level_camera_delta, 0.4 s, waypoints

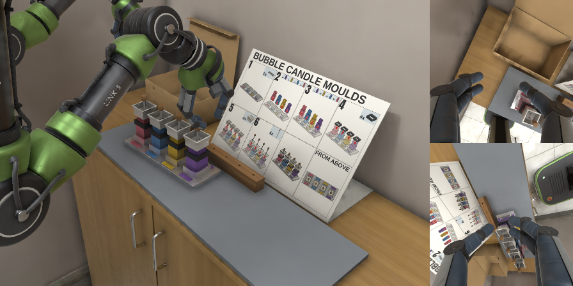R -1 422 761, 14 97 21, -87 22 -43, 24, tips 0 -21 146, 12 20 146, -12 20 147. L -219 437 1207, 12 97 23, 88 0 -47, 62, tips 0 40 145, 12 -39 147, -12 -39 146. Base. Camera 678, 2 54 84, 100 -3 0

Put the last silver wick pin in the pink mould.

done
